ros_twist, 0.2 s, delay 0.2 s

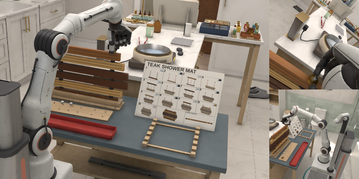R 702 -94 310, 0 -1 -100, 100 2 0, 12, tips 24 43 155, 25 88 156, 9 64 98, -14 59 88, -31 58 79. Base. Camera -880 -625 856, 88 23 -41, 28 -96 7

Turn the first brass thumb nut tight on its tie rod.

twist: {linear: {x: 0.000, y: 0.000, z: 0.000}, angular: {x: 0.00, y: 0.00, z: 0.00}}
gripper: {position: 0.013}
thumb: {thumb_x: -0.058, thumb_y: 0.020, thumb_z: 0.000}
index: {index_x: 0.050, index_y: -0.023, index_z: -0.001}
middle: {middle_x: 0.000, middle_y: 0.000, middle_z: 0.000}
ring: {ring_x: 0.000, ring_y: 0.000, ring_z: 0.000}
little: {little_x: 0.000, little_y: 0.000, little_z: 0.000}
cmd_vel: {linear: {x: 0.000, y: 0.000}, angular: {z: 0.00}}
